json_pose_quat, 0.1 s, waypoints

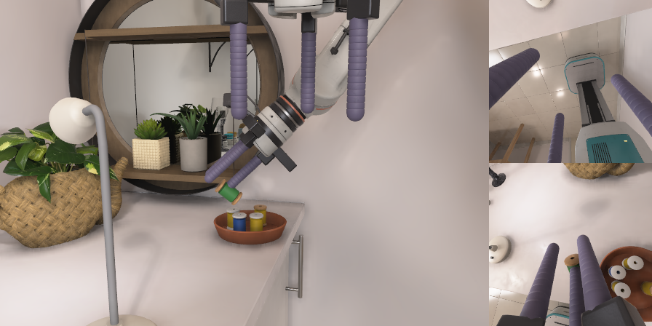R 691 -174 138, 70 24 -67, 58 -73 35, 33. L 508 83 281, 0 0 -100, 0 -100 0, 116. Camera 443 550 307, 26 -95 -18, -97 -26 -1
{"right": {"position": [0.691, -0.174, 0.138], "rotation": [0.032, 0.840, 0.363, 0.402], "gripper": 0.033}, "left": {"position": [0.508, 0.083, 0.281], "rotation": [0.000, 1.000, 0.001, -0.001], "gripper": 0.116}}

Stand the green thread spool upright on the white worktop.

{"right": {"position": [0.680, -0.169, 0.136], "rotation": [0.038, 0.806, 0.359, 0.468], "gripper": 0.023}, "left": {"position": [0.508, 0.082, 0.281], "rotation": [0.000, 1.000, 0.001, 0.000]}}
